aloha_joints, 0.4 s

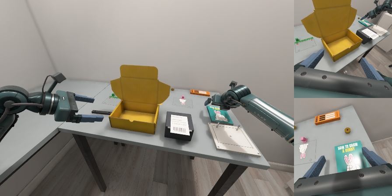R joints 69 36 -61 67 -135 61 35, 717 -303 57, 68 -6 -73, -10 -99 -1, 110. L joints 8 56 19 130 -95 74 -16, 430 270 175, 64 -56 -53, -71 -69 -12, 110. Torso joints 334. Base. Head 9 31. Camera 118 15 435, 84 14 -52, 16 -99 0
[0.135, 0.972, 0.324, 2.267, -1.658, 1.288, -0.278, 1.00, 1.212, 0.630, -1.067, 1.161, -2.352, 1.063, 0.617, 1.00, 0.334, 0.000, 0.000, 0.000, 0.163, 0.544]

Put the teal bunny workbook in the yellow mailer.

[0.135, 0.973, 0.324, 2.267, -1.658, 1.288, -0.277, 1.00, 1.178, 0.722, -1.053, 1.271, -2.330, 1.075, 0.623, 1.00, 0.334, 0.000, 0.000, 0.000, 0.163, 0.544]
